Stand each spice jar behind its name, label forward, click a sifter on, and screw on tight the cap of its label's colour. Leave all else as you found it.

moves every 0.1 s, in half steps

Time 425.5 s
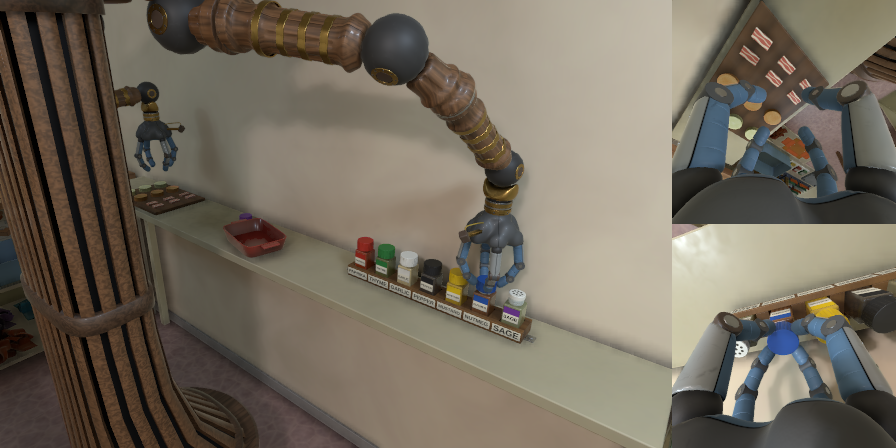C523 R592641496500600500525500597040t500470678i528499678m500530678r469499678e523508448 L320626700500600500576500436075t500547679i547500679m500453679r453500679e251560622

R498504498500594500500
R498504500500594500500e505492511
R498504500500594500500
R500504498500594500500e504490513
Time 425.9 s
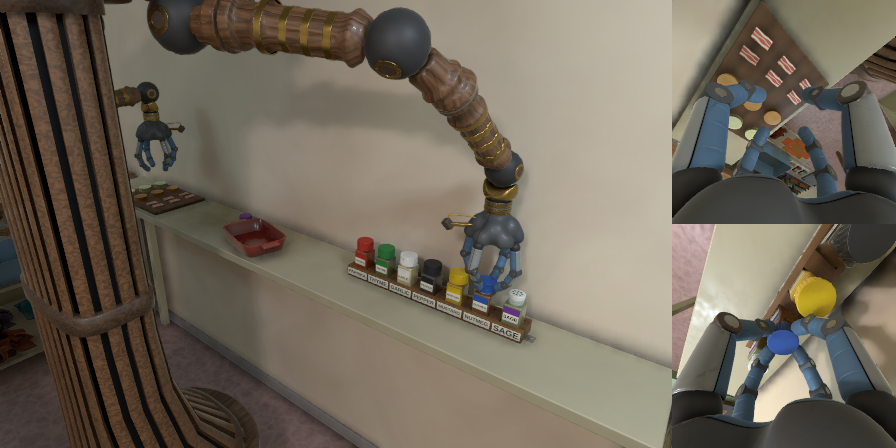C523 R593641496500600500582500557040t500470678i528500678m500530678r468499678e524506450 L320626700500600500577500436075t500547679i547500679m500453679r453500679e251561622

R498504498500596500500
R498504498500596500500e506494513
R498504498500594498500e508490515
R498504498500594500500
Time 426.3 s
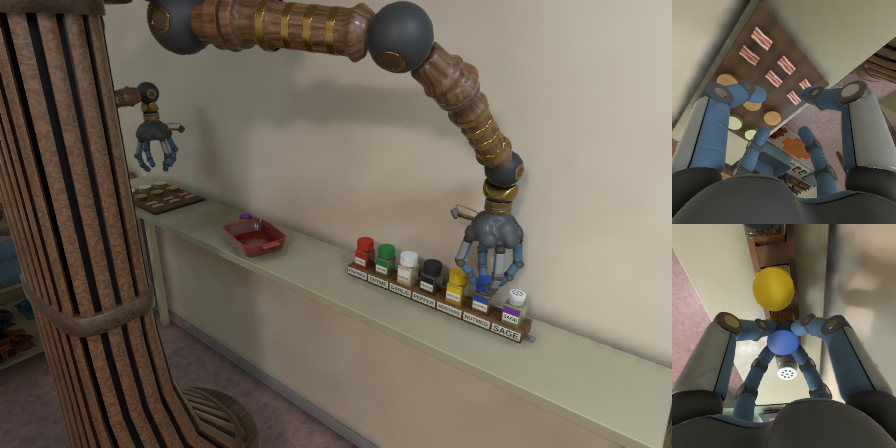C523 R593641496501600500599499487040t500470678i528500678m500530678r468499678e525503453 L320626700500600500577500436075t500547679i547500679m500453679r453500679e251561622

R498504498500590500500
R498504498500576500500e495514493
R498504498500554500500e490530483
R498502498500526500500
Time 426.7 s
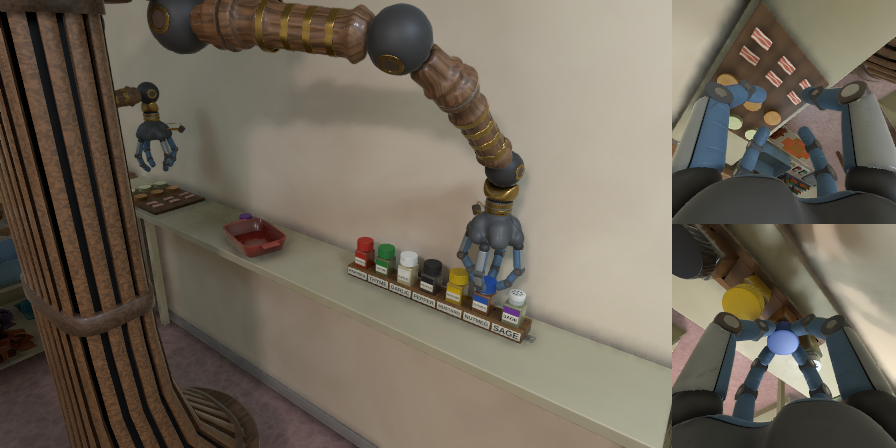C523 R593641496500600500577500436040t500470678i528500678m500530678r468499678e524505451 L320626700500600500576500436075t500547679i547500679m500453679r453500679e251561622

R496502498500508500500
hold
hold
Rt500508497i488499495m499489496r512500495e497514496
